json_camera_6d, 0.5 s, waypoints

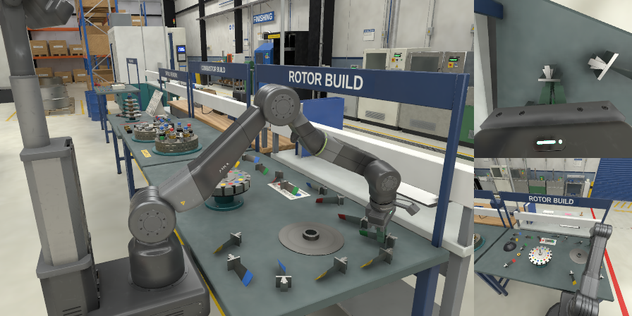R 451 247 1082, 18 86 47, -62 47 -63, 5. Base. Camera 593, -3 -96 -29
{"arm": {"position": [0.451, 0.247, 1.082], "rotation": [0.765, 0.175, -0.620, -0.618, 0.473, -0.628], "gripper": 0.005}, "base": [0.000, 0.000, 0.000]}

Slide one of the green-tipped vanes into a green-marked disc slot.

{"arm": {"position": [0.375, 0.176, 1.133], "rotation": [0.370, 0.268, -0.889, -0.892, 0.368, -0.261], "gripper": 0.000}, "base": [0.000, 0.000, 0.000]}
